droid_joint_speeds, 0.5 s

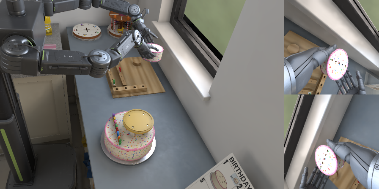R joints 79 -4 -81 56 52 -50 162, 676 180 1163, 43 86 -28, 42 -46 -78, 16, tips 58 74 72, 26 99 98, 5 105 103, -16 100 99, -36 84 85. L joints 88 45 -98 57 134 -50 68, 683 240 1163, 11 -96 -27, -56 -28 78, 17, tips 58 -74 73, 26 -99 98, 4 -107 103, -17 -99 99, -37 -85 85. Torso joints 881. Base. Camera 347 -1029 1909, 20 72 -67, 98 -16 12

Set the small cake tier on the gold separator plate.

[0.00, 0.01, 0.00, 0.02, -0.01, 0.00, 0.01, 0.99, 0.000, 0.000, 0.000, 0.000, 0.000, 0.000, 0.000, 0.000, 0.000, 0.000, 0.000, 0.000, 0.000, 0.000, 0.000, 0.00, 0.00, 0.00, 0.01, 0.00, 0.01, 0.01, 0.99, 0.000, 0.000, 0.000, 0.000, 0.000, 0.000, 0.001, 0.002, -0.001, 0.000, 0.000, 0.000, 0.000, 0.000, 0.000, 0.000, -0.010, -0.019, -0.034]
